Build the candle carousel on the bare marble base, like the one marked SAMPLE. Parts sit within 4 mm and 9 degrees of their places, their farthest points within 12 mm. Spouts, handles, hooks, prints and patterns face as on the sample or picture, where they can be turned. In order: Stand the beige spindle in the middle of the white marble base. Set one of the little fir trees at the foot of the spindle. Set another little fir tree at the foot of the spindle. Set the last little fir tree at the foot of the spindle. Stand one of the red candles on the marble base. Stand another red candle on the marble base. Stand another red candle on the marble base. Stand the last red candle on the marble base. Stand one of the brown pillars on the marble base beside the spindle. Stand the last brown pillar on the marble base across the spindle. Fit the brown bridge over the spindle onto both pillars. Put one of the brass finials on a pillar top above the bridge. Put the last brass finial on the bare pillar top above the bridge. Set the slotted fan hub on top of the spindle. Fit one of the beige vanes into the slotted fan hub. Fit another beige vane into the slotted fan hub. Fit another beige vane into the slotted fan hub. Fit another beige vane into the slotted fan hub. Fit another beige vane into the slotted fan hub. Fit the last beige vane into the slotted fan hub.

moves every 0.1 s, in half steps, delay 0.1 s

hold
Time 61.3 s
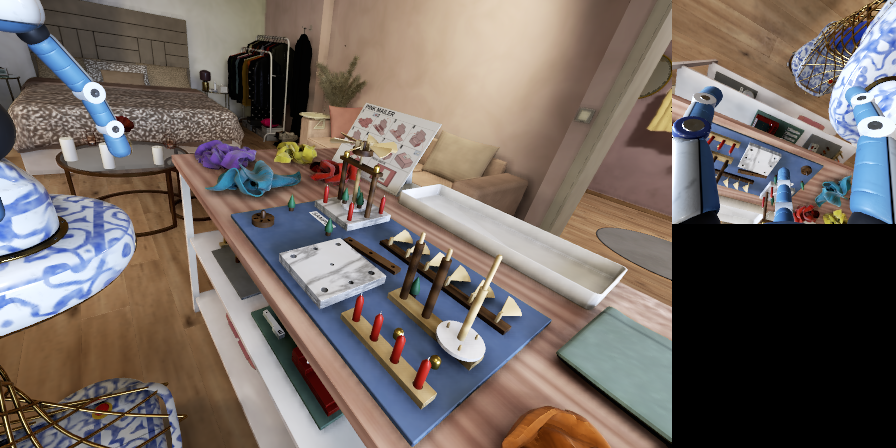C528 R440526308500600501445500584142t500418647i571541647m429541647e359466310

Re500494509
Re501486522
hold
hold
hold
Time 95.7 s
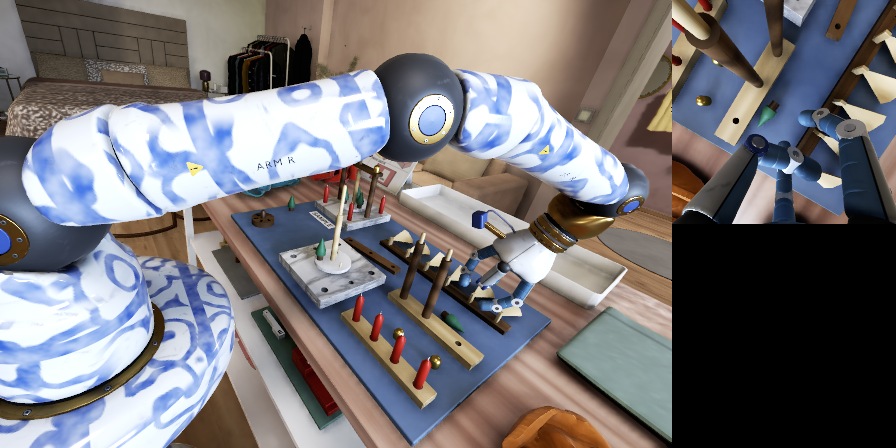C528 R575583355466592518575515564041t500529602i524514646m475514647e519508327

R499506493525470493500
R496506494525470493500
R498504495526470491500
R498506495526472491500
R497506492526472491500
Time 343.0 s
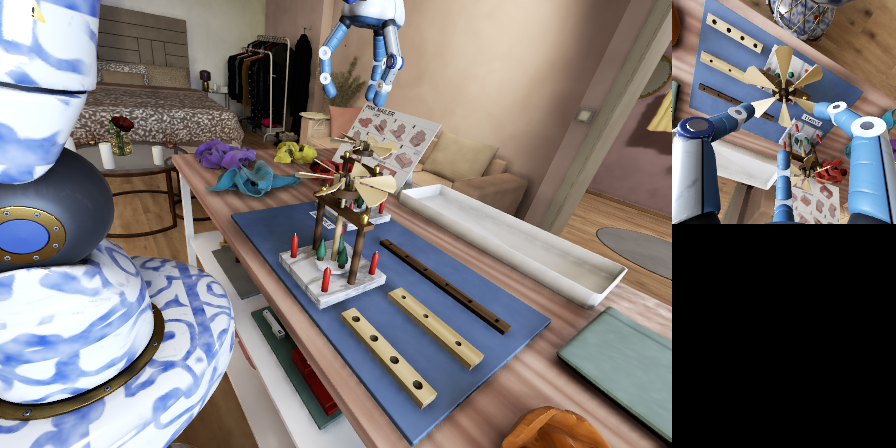C528 R513510382501600500446501584075t500455647i540523647m461522647e457454323

hold
hold
hold
hold
hold
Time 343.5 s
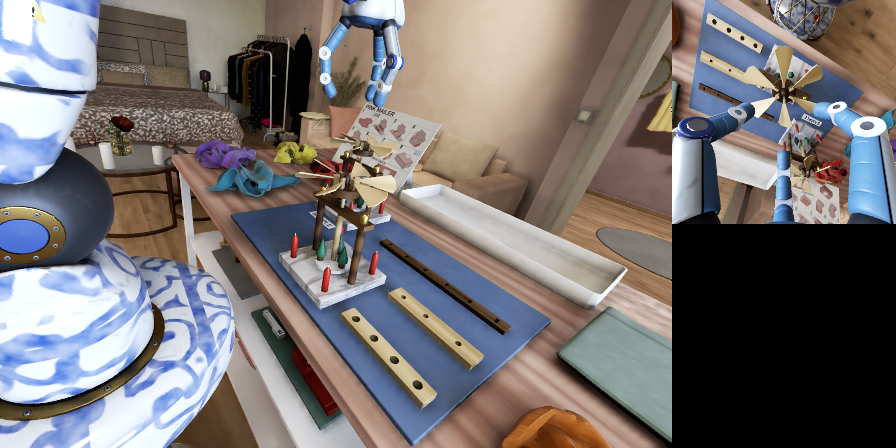C528 R513510382501600500446501584075t500455647i540523647m461522647e457454323

done
